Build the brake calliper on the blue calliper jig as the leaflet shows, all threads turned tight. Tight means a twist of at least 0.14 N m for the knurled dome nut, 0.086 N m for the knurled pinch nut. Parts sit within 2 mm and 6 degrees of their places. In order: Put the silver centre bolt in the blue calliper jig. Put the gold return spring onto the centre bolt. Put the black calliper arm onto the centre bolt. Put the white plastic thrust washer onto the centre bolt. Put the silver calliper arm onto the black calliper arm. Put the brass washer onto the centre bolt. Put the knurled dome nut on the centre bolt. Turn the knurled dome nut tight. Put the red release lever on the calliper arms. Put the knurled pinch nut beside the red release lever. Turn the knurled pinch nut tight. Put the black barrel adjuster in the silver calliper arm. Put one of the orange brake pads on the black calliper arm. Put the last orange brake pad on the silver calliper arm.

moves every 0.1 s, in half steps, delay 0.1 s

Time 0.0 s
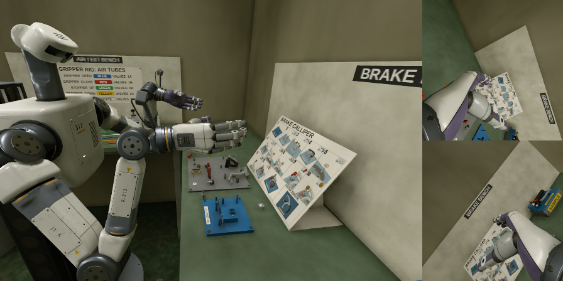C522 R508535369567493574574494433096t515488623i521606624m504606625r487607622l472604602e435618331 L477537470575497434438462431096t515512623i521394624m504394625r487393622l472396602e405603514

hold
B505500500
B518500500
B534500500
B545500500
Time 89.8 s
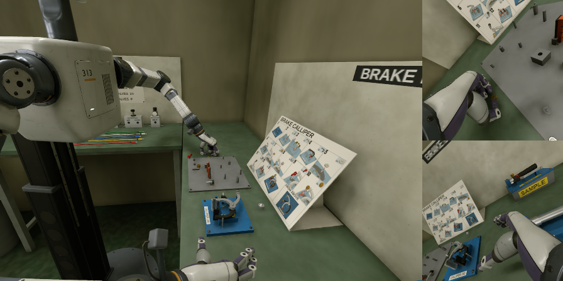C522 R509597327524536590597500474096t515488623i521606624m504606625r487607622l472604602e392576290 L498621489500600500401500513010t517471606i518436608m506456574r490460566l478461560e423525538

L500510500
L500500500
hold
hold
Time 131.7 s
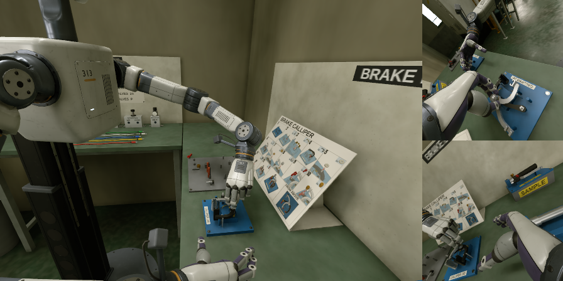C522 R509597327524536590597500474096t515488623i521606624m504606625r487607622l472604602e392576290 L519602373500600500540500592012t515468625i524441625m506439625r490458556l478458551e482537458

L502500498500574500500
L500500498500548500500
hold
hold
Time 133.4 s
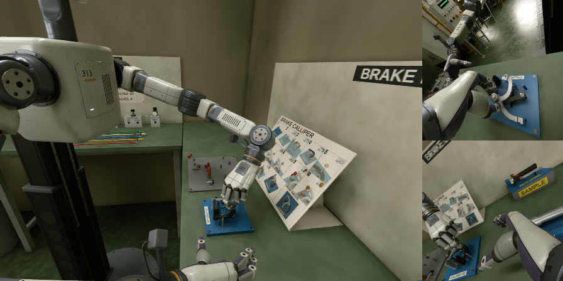C522 R509597327524536590597500474096t515488623i521606624m504606625r487607622l472604602e392576290 L519602372500600500568500574023t515472625i524435626m506434626r490459561l479460554e481536440

L498500502498414500500r500500502l500500503e505494613
L498498500498410500500r500500502e509472591
L498498500498416500500r500500502l500500501
L496498500498428500500r500500502
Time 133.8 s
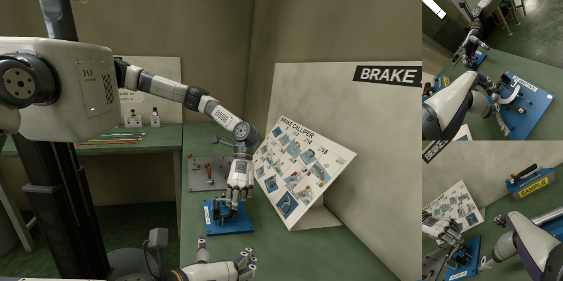C522 R509597327524536590597500474096t515488623i521606624m504606625r487607622l472604602e392576290 L519602373500600501517499599022t515472625i524435626m506435625r490459563l478461559e483534461

L498500500498436500500r500500502e509450525
L498500500498438500500e507458512
L498500500500438500500e499492514
L496500498500436502500e491534514
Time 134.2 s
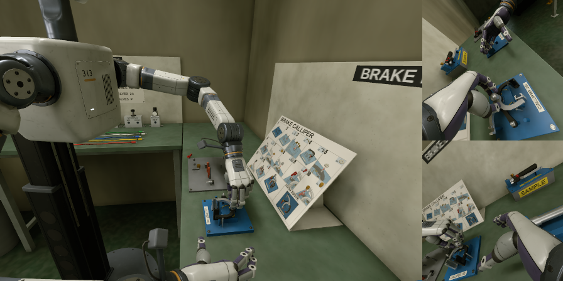C522 R509597327524536590597500474096t515488623i521606624m504606625r487607622l472604602e392576290 L519602373500600500470500595022t515472625i524435626m506435625r490459565l478461559e484525468

L498500498500436500500e486558507
L502500500500426500500
L502500500500408498500
L500500498500394498500
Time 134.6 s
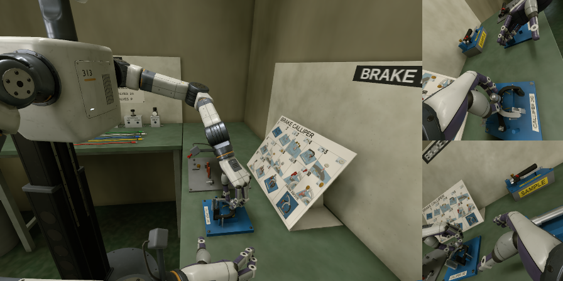C522 R509597327524536590597500474096t515488623i521606624m504606625r487607622l472604602e392575290 L518602373499600500431499573022t515472625i524435626m506435625r490459566l478461559e482534469

L498500494500388498500e492538425
L500500496500384500500i499500500
L502500496502382500500e486526393
L500502498502382502500t500493499i500506500m500504500
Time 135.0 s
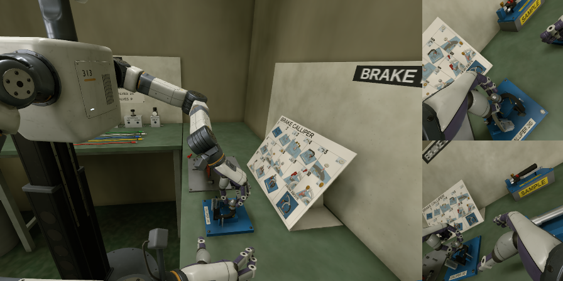C522 R509597327524536590597500474096t515488623i521606624m504606625r487607622l472604602e392576290 L518601372500600499400500507022t515472625i524435626m506435625r490459566l478461559e480542457

L498502498502384500500e475510382
L496502500504406502500i500506500m500505500e482490403
L498500500504448500500t500501500i499501499m500505500
L500500500502502500500t501498499i499503499m500501499
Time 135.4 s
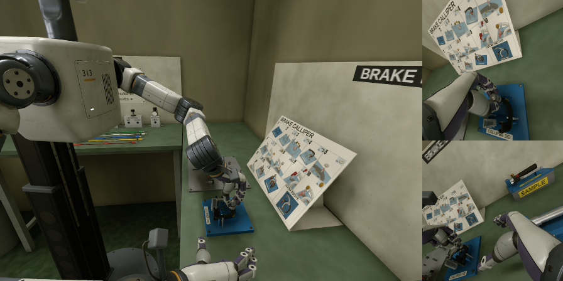C522 R509597327524536590597500474096t515488623i521606624m504606625r487607622l472604602e392575290 L518601372500600499423500436015t514468624i524438626m506438625r490459566l478461559e476544436

L498500502500560500500t502492498i499505498m500502498r500500499l501500499
L498500502500598502500t502490498r500500497l501499497
L500500504500614500500i499506498m500502499
L500500502500614500500t500491497i499507498m500503499r500500497
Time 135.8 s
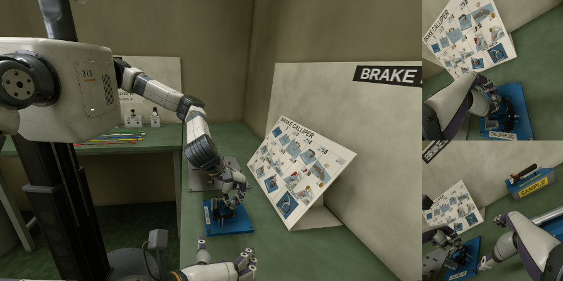C522 R509597327524536590597500474096t515488623i521606624m504606625r487607622l472604602e392576290 L518602372500600500408500460014t515467624i524438626m506439624r490459564l479461558e479543443

L500500502500616500500t500490497i499508498r500500497l500500498e514470601
L500500502500616500500t500489497l500500498
L500500502500610500500r500500497l500500498e508460573
L500500502498604502500t500490497r500500497l500499498
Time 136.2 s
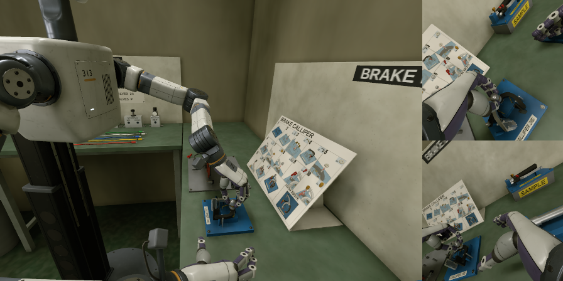C522 R509597327524536590597500474096t515488623i521606624m504606625r487607622l472604602e392575290 L518602372500600501407500536012t516466624i525439626m506439624r490459561l479460555e482537462

L502500502498588502500m500504499l500499498
L502500502498578500500r500499498l500499498
L502500500498570500500
L504500500500566500500
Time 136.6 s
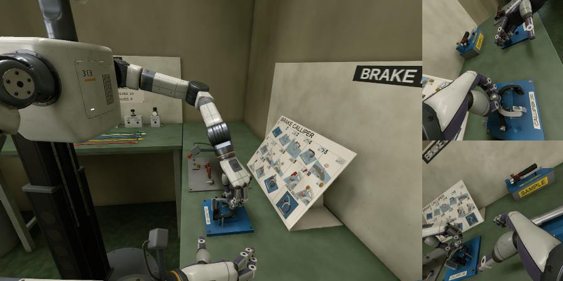C522 R509597327524536590597500474096t515488623i521606624m504606625r487607622l472604602e392576290 L518602373500600501447499585012t516466624i525439626m506439625r490459558l478459552e483531469

L504500500500566500500t499491497r499499499l500499499
L502500500500566500500
L502500500498572500500e490548467
L502500500500584500500
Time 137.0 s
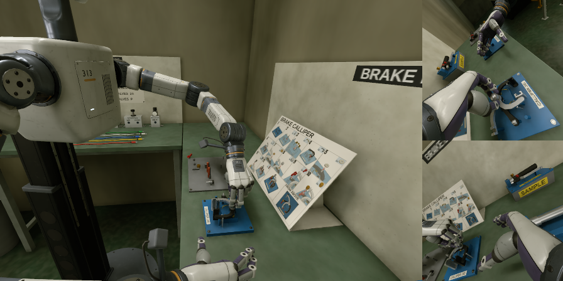C522 R509597327524536590597500474096t515488623i521606624m504606625r487607622l472604602e392576290 L519602373500600501489499599012t515466624i525439626m506439625r490458557l478458551e483532467

L500500500500592500500
L502500498500592500500
L502500498500586500500
L500500498500576500500
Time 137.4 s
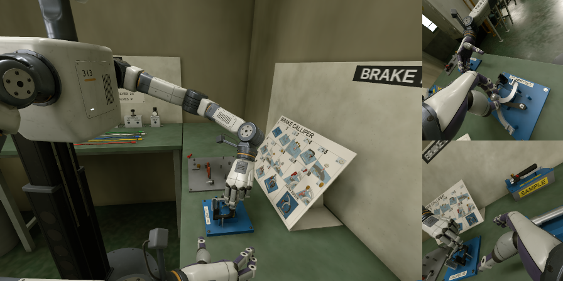C522 R509597327524536590597500474096t515488623i521606624m504606625r487607622l472604602e392576290 L519602373500600500546500589012t515466624i525439626m506439625r490458557l478458551e481538452

L500500498500548500500
hold
hold
L500500502502500498500
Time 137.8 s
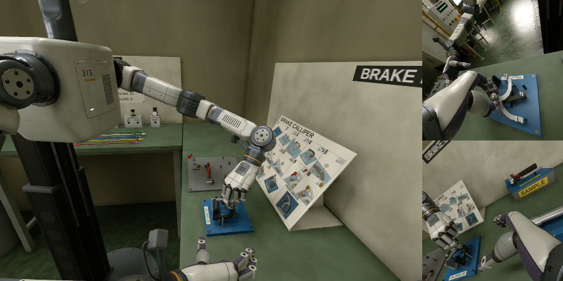C522 R509597327524536590597500474096t515488623i521606624m504606625r487607622l472604602e392576290 L519602372499600499574501567012t515467624i525440626m506440625r490458557l478458551e479536435

hold
hold
Lt499491497r500499499
Lt499495499i499503499m500501499
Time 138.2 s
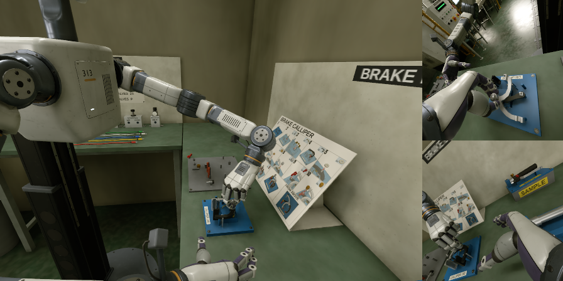C522 R509597327524536590597500474096t515488623i521606624m504606625r487607622l472604602e392576290 L519602372500600500574500567012t515467624i525440626m506440625r490458557l478458551e479536436

Lt500501500i500499500m500499500r500501500
Lt500502500i500497500m500498500r500501501
Lt500504500i500496500m500496500
hold
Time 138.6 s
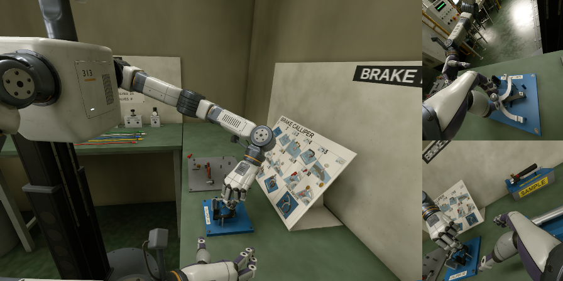C522 R509597327524536590597500474096t515488623i521606624m504606625r487607622l472604602e392576290 L519602372500600500574500567016t515469624i525437626m506438625r490458557l478458551e479536436

Lm500498500
Li500498500r500501504l500500502
Ll501502505
L502500500500482500500t500501500i499500499l501503504
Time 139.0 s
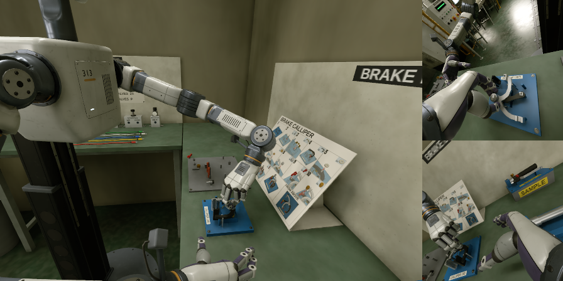C522 R509597327524536590597500474096t515488623i521606624m504606625r487607622l472604602e392576290 L519602372500600500574500567021t515471624i525435626m506435625r490459558l478458551e479536436

L502500500500452500500m501499500r500500502l501502505e513512585
L500500504500428500500r500500502l500500503
L498500506498416500500r500500502l500500503
L496500504498410500500r500500502e504498608
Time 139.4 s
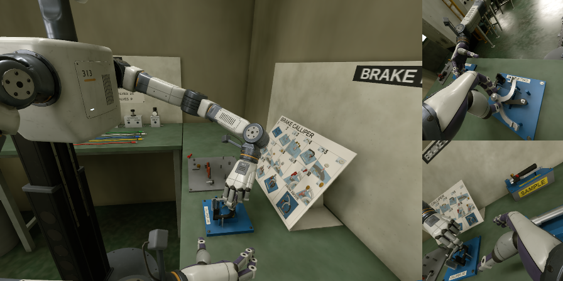C522 R509597327524536590597500474096t515488623i521606624m504606625r487607622l472604602e392576290 L519602372500600501553499585022t515472624i524435625m506434625r490459562l479461557e481538449

L496500500498408500500r500500502
L496498498498418500500r500500502l501500501
L498500498498426500500r500500502
L498500500500428500500e502478526
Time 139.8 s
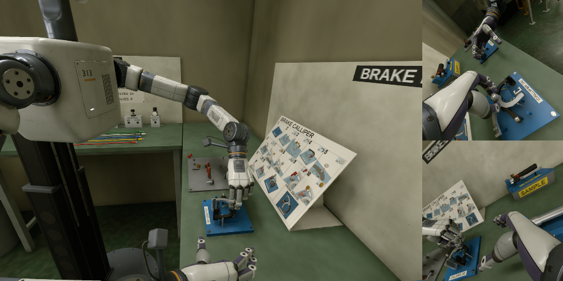C522 R509597327524536590597500474096t515488623i521606624m504606625r487607622l472604602e392576290 L519602373500600500490500599022t515472624i524435625m507434625r490459565l479461559e482536466

L498500500500430502500
L498500500498430502500
L500500500500430500500
L500500498500418500500
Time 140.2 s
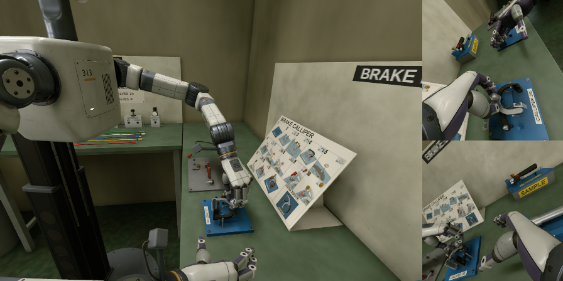C522 R509597327524536590597500474096t515488623i521606624m504606625r487607622l472604602e392575290 L518602373499600500445500584022t515472624i524435625m507434625r490459566l479461560e482533470

L500500496500404500500
L500500498500392498500e493538444
L498500496500386498500
L500500496502384498500e490530403
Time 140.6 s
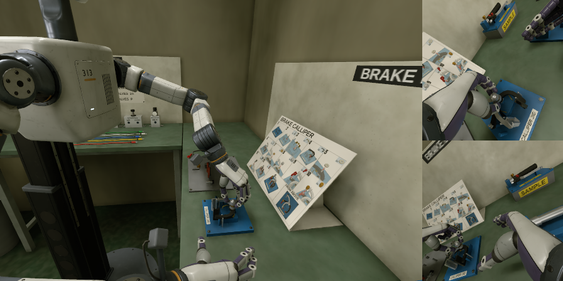C522 R509597327524536590597500474096t515488623i521606624m504606625r487607622l472604602e392575290 L518602373499600500409500541022t515472624i524435625m507434625r490459566l479461560e481539464

L500500496502382500500
L500500498502384500500t500496500i500503500m500504500
L498502498502384502500e475506384
L496502500502412502500t500496500i500503500m500504500e485486409
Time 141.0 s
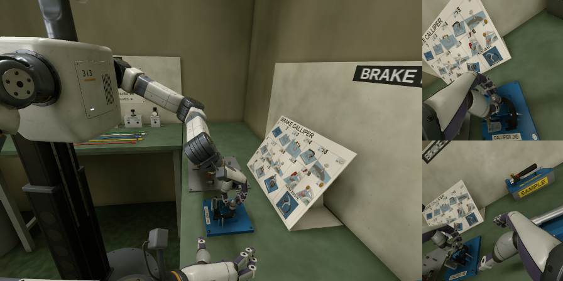C522 R509597327524536590597500474096t515488623i521606624m504606625r487607622l472604602e392576290 L519602372501600499411500455019t515470624i524436625m507436625r490459566l479461560e477546445

L498498500502454500500t500496500i500504500m500505500
L498500502502514500500t500501500m499500500
L500500502502568502500t501497499i499500500m500501499
L500502504500602502500t501492497i499501499m500502498r500500498l500500498
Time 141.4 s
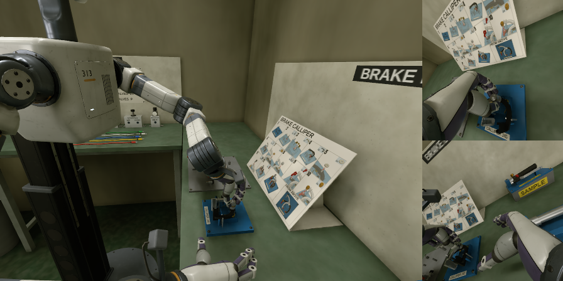C522 R509597327524536590597500474096t515488623i521606624m504606625r487607622l472604602e392576290 L518602372501600500421500439015t515469625i524439625m506438625r490459566l479461560e476544435

L500500504500614500500t501488496i499503498m500504498r500500497
L500500502500618500500t500490497l501500497
L500500502500618500500t499492498i500505499m500505499r500500497e514468601
L500500502498614500500r500500497l501500498
